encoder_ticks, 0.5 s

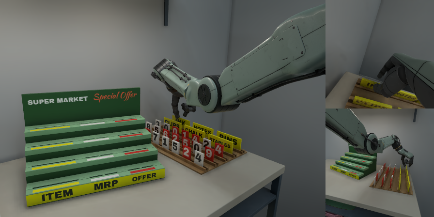R joints -4 52 48 -40 -85 87, 853 -72 77, 22 -3 -98, 16 -98 7, 10, tips 19 35 149, 21 77 150, 8 53 90, -13 48 80. Torso joints 633. Base. Camera -169 424 416, 90 -35 -27, -36 -93 3
1998,2638,2595,1598,1086,3038,10,19,35,149,21,77,150,8,53,90,-13,48,80,633,0,0,2048

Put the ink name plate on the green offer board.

1998,2632,2602,1598,1086,3037,9,19,37,149,21,75,150,8,52,90,-13,48,80,633,0,0,2048
